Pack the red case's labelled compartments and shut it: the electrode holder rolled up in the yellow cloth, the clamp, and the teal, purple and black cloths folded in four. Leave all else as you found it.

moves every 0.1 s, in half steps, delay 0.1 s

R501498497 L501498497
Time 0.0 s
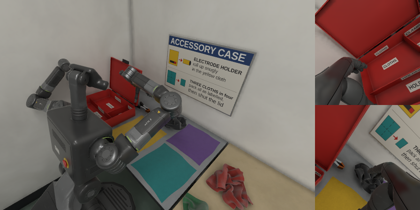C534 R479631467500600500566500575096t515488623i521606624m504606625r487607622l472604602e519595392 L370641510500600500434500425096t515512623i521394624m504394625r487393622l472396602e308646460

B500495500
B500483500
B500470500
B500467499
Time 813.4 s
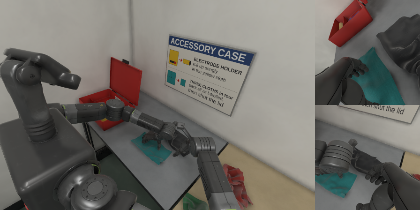C534 R531645372452586519557514581060t515509625i521584625m504584625r487585622l473587610e542606265 L500684415499600501575501434079t515500624i521407625m504406625r487406622l472405607e446622416

hold
Le504488500
Le507474500
Le509466499
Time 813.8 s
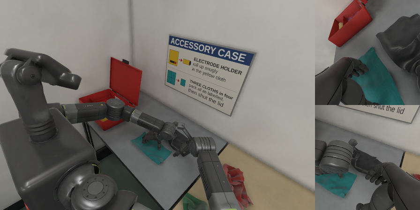C534 R531645372452586519557514581060t515509625i521584625m504584625r487585622l473587610e542607265 L501684415499600501575501434079t515500624i521407625m504406625r487406622l472405607e446619416

Le508470498
hold
hold
hold
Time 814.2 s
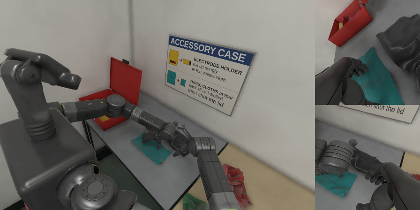C534 R532645372452586519557514581060t515509625i521584625m504584625r487585622l473587610e542607265 L501684415499600501575501434079t515500624i521407625m504406625r487406622l472405607e447616416

L497500499
L497506499
L497510499
L497508499
L497506499
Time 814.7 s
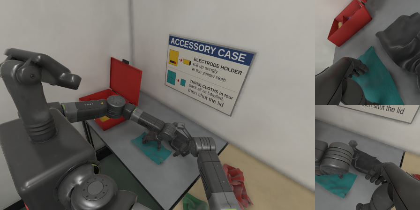C534 R532645372452586519557514581060t515509625i521584625m504584625r487585622l473587610e542607265 L501686415499600501575501434079t515500624i521407625m504406625r487406622l472405607e447617415

L497506499
L498506501
L498504501
L497504499
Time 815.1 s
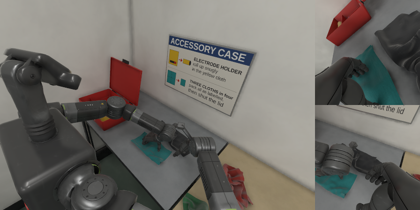C534 R531645372452586519557514581060t515509625i521584625m504584625r487585622l473587610e542607265 L501687415499600501575501434079t515500624i521407625m504406625r487406622l472405607e448617415

L496504500
hold
L497504499t501499500
Lm499500501
hold
Lt501499501
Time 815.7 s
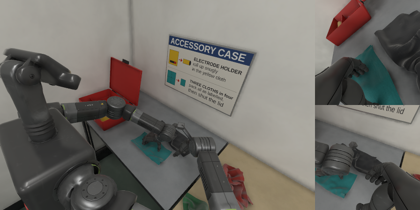C534 R531645372452586519557514581060t515509625i521584625m504584625r487585622l473587610e542607265 L501687415499600501575501434079t515500624i521407625m504406625r487406622l472405607e448618415

hold
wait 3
Lt501498500i500502500m500502500r500502500l500501501
Lt501496500i500503500r500507500l500505502
Lt501488501i500507501m500504500
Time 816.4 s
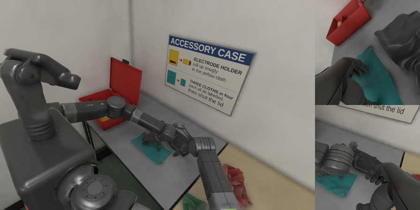C534 R531645372452586519557514581060t515509625i521584625m504584625r487585622l473587610e542607265 L501687415499600501575501434078t515500625i521408625m504406625r487407622l472405607e448618415

Lt501479500i500511501m500507500r500505500l500505502
L496502500t501479500i500510500r500503500
Lt501481499i500508500m500506500r500503500l500503500
Lt501486498i500508499m500507499r500507500l501507500
